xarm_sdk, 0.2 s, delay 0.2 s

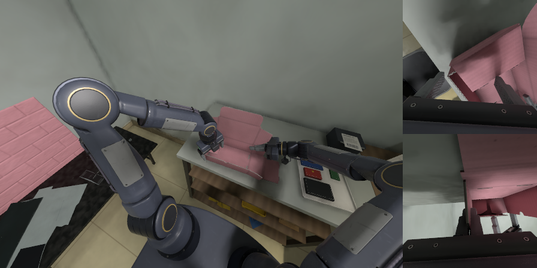R 533 -24 50, -3 91 -42, -100 -4 -1, 2. L 404 145 74, 20 -12 -97, 83 -50 24, 97. Base. Camera 43 34 619, 60 29 -75, 43 -90 0
right.set_servo_cartesian([532.7, -24.3, 50.4, -178.3, 65.1, -86.2])
right.set_gripper_position(19)
left.set_servo_cartesian([403.6, 145.5, 74.0, 166.4, 0.0, 59.2])
left.set_gripper_position(749)
base.move(0.0, 0.0, 0.0)

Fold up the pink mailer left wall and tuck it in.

right.set_servo_cartesian([533.5, -24.1, 49.7, -177.6, 64.9, -86.0])
right.set_gripper_position(0)
left.set_servo_cartesian([403.8, 145.4, 73.8, 166.4, 0.1, 59.1])
